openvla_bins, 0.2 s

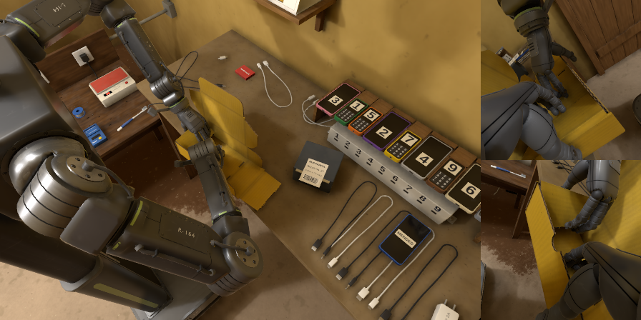R -93 31 939, 4 67 74, 4 -74 67, 81, tips 13 -6 103, 17 89 104, 4 85 104, -11 91 102, -23 88 86. L -149 -70 978, 6 55 83, -77 -51 39, 54, tips 10 0 104, 17 -64 105, 3 -69 105, -10 -64 102, -23 -66 92. Base. Camera 1668, -9 -54 -84

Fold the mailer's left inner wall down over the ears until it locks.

128 128 128 128 128 128 255 128 128 128 128 128 128 128 128 128 128 128 128 128 128 128 126 128 131 118 130 129 51 129 107 124 128 136 126 128 134 127 128 128 128 128 128 128 128 128 128
